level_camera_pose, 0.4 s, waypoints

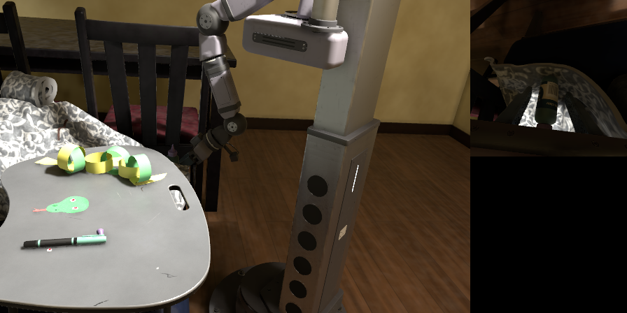R -150 628 1221, -68 71 17, -23 1 -97, 72. Camera 1108, 3 42 91, 100 -8 0
R462657555432571517477501403072

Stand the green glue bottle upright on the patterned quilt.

R472635553
